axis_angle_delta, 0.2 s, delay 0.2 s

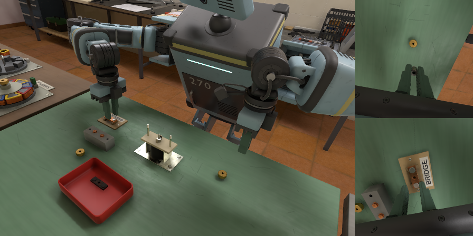R 416 -231 47, 2 1 -100, -100 2 -2, 23. L 394 226 128, 0 -1 -100, -100 -2 0, 12. Base. Camera 855 302 502, -70 -42 -57, -55 83 6

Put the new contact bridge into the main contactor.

right position: -0.2 -0.2 -0.7; rotation: -0.56 0.82 0.11 0.2
left position: 0.0 0.0 0.0; gripper: 0.8
base: 0.0 0.0 0.0
